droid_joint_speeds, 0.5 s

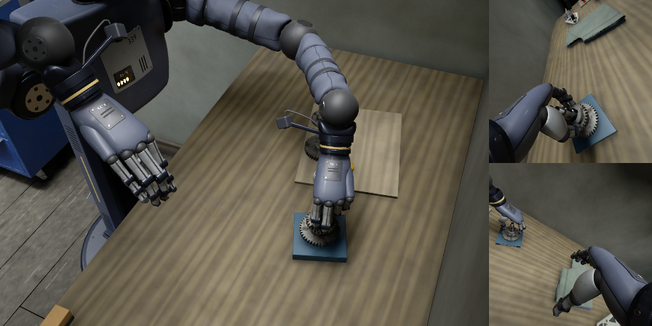R joints -4 131 29 116 110 -61 45, 463 -275 1149, 0 0 -100, 100 0 0, 96, tips 15 -12 123, 21 106 124, 4 106 125, -13 107 122, -28 104 102. L joints 76 18 -71 68 82 -63 -16, 640 -7 889, -1 -1 -100, -48 88 0, 39, tips 14 -19 124, 24 -72 125, 6 -74 125, -10 -43 56, -22 -41 51. Torso joints 615. Base. Camera 917 -568 1683, -45 53 -72, 80 60 -5

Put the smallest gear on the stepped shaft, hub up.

[0.00, 0.00, 0.00, 0.00, 0.00, 0.00, 0.00, 0.00, 0.000, 0.000, 0.000, 0.000, 0.000, 0.000, 0.000, 0.000, 0.000, 0.000, 0.000, 0.000, 0.000, 0.000, 0.000, -0.03, 0.00, 0.00, -0.01, -0.01, 0.02, -0.02, 0.75, -0.001, 0.006, 0.003, 0.001, -0.003, 0.001, 0.000, -0.001, 0.002, 0.000, 0.000, 0.000, 0.000, 0.000, 0.000, 0.000, 0.000, 0.000, 0.000]
